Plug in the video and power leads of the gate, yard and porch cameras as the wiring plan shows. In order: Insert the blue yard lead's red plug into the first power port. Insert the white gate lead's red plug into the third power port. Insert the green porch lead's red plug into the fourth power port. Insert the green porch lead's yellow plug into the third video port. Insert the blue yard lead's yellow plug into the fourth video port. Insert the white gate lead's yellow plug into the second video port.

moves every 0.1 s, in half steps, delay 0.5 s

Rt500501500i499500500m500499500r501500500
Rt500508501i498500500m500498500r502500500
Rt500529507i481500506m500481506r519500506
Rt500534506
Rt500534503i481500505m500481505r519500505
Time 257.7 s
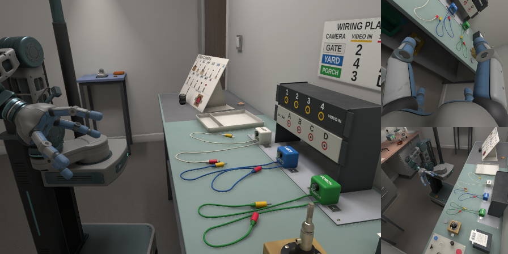C520 R429566400584554495497495400161t500407658i593500658m500593658r407500658e367511460

Rt500534498i481500503m500483503r519500503
Rt500529495i481500502m500486501r519500502
Rt500522494i481500501m500489500r519500501
Ri481500500m500491500r519500500
Ri481500499m500492499r519500499
Ri483500498m500492499r519500498
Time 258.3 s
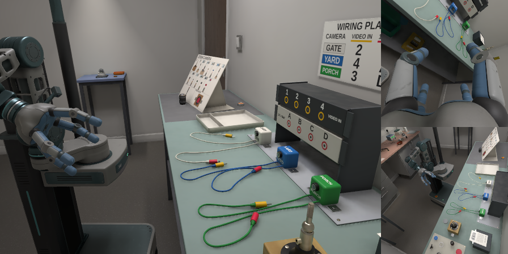C520 R429566400584554495497495400108t500446664i573500663m500573663r427500663e367511460

Ri487500498m500493499r519500497
Ri491500497m500493498r518500496
Ri493500497m500494498r518500495
Ri494500497m500494498r518500494 B500500502
Ri494500497m500494498r517500493 B500500507
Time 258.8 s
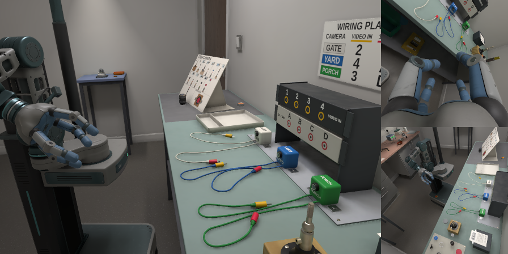C520 R429566400584554495497495400065t500473657i545500665m500557664r455500665e367511460

Ri494500497m500494498r517500492 B500500514
Rm500494497r516500491 B500500521
Rm500495497r515500490 B500500528
R502500500i499500499m500496498r515500489 B500500534
Rr514500489 B500500540
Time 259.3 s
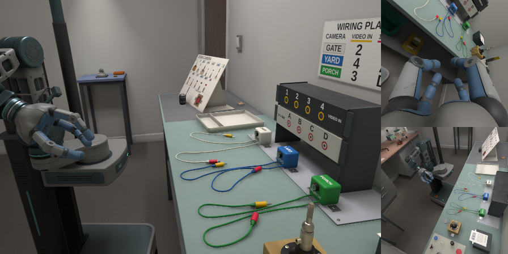C520 R429566400584554495497495400056t500474657i532500661m500548661r479500659e367511460

Rr513500488 B500500546
Rr512500487 B500500552
Rr510500488 B500500556
Rr507500490 B500500561
Rr505500491 B500500565
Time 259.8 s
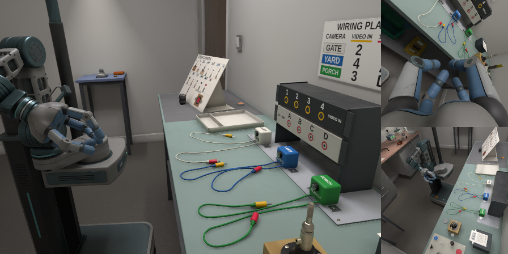C520 R437566405584554502505495400048t500474657i526500658m500540658r503500646e370511459

Rr503500493 B500500570
R500500502r502500493 B500500573
Rr502500494 B500500577
Rr501500494 B500500579
R502500500r501500494 B500500581
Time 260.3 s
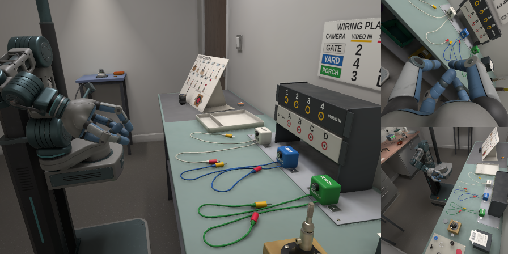C520 R454566418582554519526495403047t500474657i526500657m500539658r520500629e378511458

Rr501500494 B500500582
Rr501500494 B500500584
Rr500500494 B500500584
Rr500500494 B500500584
Rr500500494 B500500583
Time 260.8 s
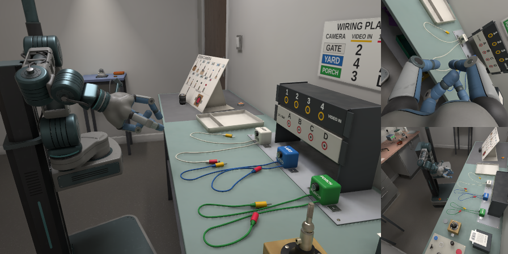C520 R472566442573554541552495415047t500474657i526500657m500539658r524500619e387511459

Rr500500494 B500500582
Rr500500494 B500500580
Rr499500494 B500500578
Rr499500494 B500500574
B500500571
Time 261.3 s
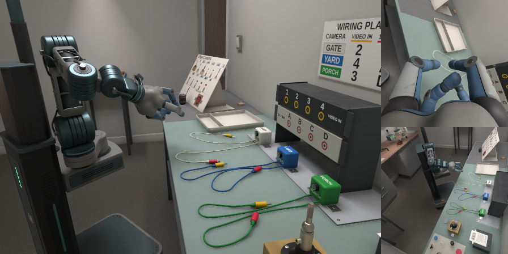C520 R483566473557554562576495435047t500474657i526500657m500539658r525500609e398511463

B500500567
B500500563
B500500557
B500500552
R500500498 B500500547
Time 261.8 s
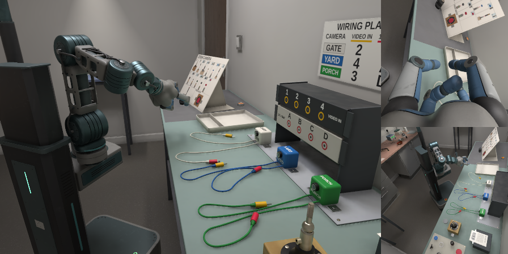C520 R484566505535554576592495461047t500474657i526500657m500539658r524500601e406511470

B500500541
B500500535
B500500528
B500500522
B500500515
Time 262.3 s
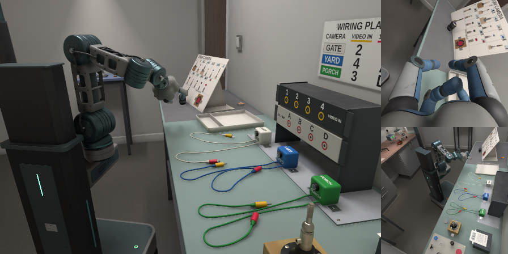C520 R478566531515554583599495485047t500474657i526500657m500539658r524500598e412511477

R500500498 B500500509
B498500502
B492500496
B483500490
B472500484
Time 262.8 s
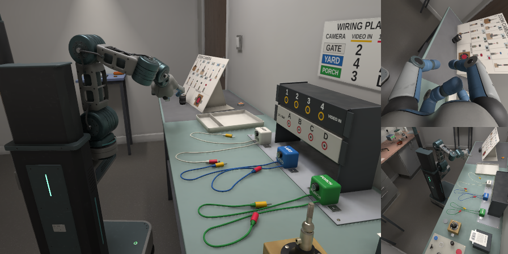C520 R473566542506554584600495496047t500474657i526500657m500539658r524500598e413511481

B462501479
B454501474
B447501472
B442502470
B437502467
